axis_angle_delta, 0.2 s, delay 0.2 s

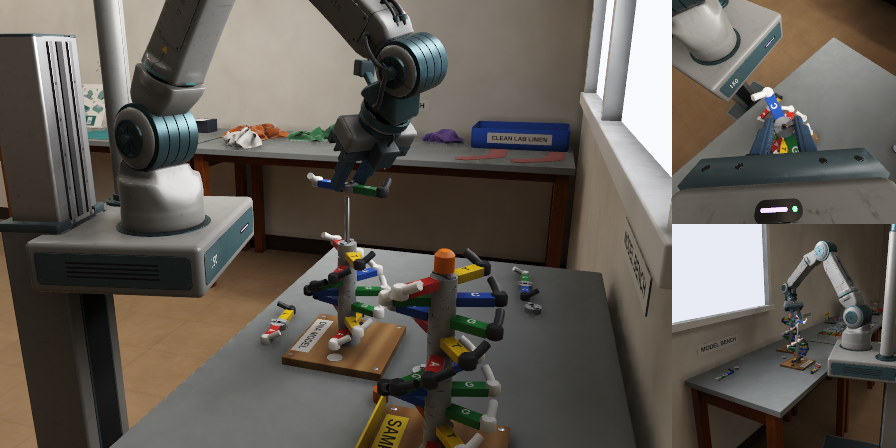R 407 -115 1063, -39 51 -76, 79 61 0, 29. Base. Camera 489 -999 1253, -11 95 -28, 99 11 -1

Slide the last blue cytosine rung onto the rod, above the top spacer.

position: -0.2 0.2 -0.8; gripper: 0.0
base: 0.0 0.0 0.0
